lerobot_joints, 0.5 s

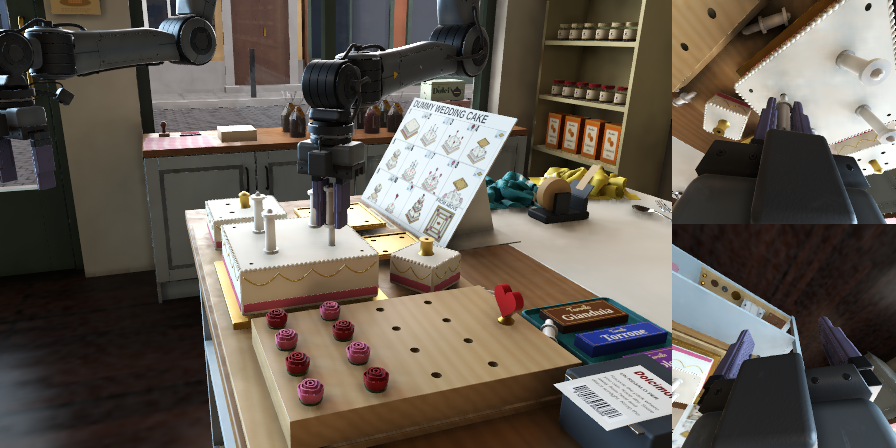R joints 14 3 11 78 -5 -93 -6, 508 -332 946, 0 0 -100, 0 -100 0, 94. L joints -14 4 -16 102 12 -88 6, 339 177 903, 0 1 -100, 2 -100 -1, 23. Torso joints 647. Base. Camera 1091 589 1182, -84 -45 -32, -47 88 0
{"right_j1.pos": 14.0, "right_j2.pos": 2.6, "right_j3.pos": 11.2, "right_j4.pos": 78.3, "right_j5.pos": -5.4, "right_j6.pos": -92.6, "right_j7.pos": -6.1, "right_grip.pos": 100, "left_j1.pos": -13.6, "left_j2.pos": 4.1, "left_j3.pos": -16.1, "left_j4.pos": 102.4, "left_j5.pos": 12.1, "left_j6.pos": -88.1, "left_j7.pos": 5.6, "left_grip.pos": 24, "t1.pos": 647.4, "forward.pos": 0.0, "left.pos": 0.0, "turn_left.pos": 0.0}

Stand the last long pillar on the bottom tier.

{"right_j1.pos": 14.0, "right_j2.pos": 2.6, "right_j3.pos": 11.2, "right_j4.pos": 78.3, "right_j5.pos": -5.4, "right_j6.pos": -92.6, "right_j7.pos": -6.1, "right_grip.pos": 100, "left_j1.pos": -13.1, "left_j2.pos": 2.6, "left_j3.pos": -14.9, "left_j4.pos": 96.6, "left_j5.pos": 11.4, "left_j6.pos": -82.9, "left_j7.pos": 4.9, "left_grip.pos": 1, "t1.pos": 647.4, "forward.pos": 0.0, "left.pos": -0.1, "turn_left.pos": 0.0}
